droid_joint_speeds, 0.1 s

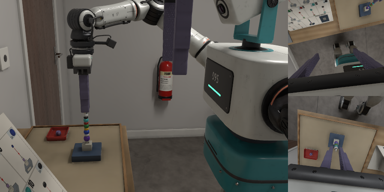R joints 130 24 -124 84 -53 81 40, 498 -150 178, 0 0 -100, -11 99 0, 23. L joints 155 33 -102 100 -32 104 -111, 278 126 370, 0 0 -100, 0 -100 0, 128. Torso joints 349. Base. Camera 361 628 453, -5 -95 -29, -100 5 2

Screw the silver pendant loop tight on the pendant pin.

[-0.18, 0.09, 0.32, 0.02, -0.26, 0.18, -1.58, 0.82, 0.00, 0.01, 0.00, 0.01, 0.00, 0.00, 0.00, 0.00, 0.000, 0.000, 0.000, 0.00]
